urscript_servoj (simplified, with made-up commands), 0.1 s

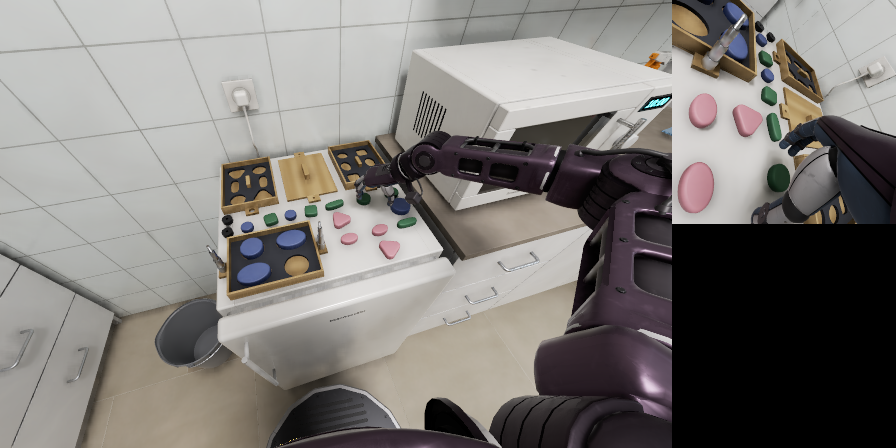R joints 95 55 -108 96 93 -37 -21, 555 -189 75, 17 -11 -98, 55 84 0, 65, tips 13 0 105, 20 78 105, 5 79 105, -8 34 56, -18 33 50. Torso joints 643. Base. Camera 127 -16 510, 63 -11 -77, -17 -99 0
servoj([1.6661, 0.9589, -1.8854, 1.6799, 1.6147, -0.6538, -0.3617])
rq_move(48)
set_thumb([0.013, 0.000, 0.105])
set_index([0.020, 0.078, 0.105])
set_middle([0.005, 0.079, 0.105])
set_ring([-0.008, 0.034, 0.056])
set_little([-0.018, 0.033, 0.050])
set_torso([0.643])
set_base([0.000, 0.000, 0.0000])

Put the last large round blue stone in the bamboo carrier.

servoj([1.6465, 1.0216, -1.8914, 1.5936, 1.6603, -0.6352, -0.4691])
set_little([-0.017, 0.033, 0.050])
set_torso([0.645])
set_base([0.000, 0.000, 0.0002])
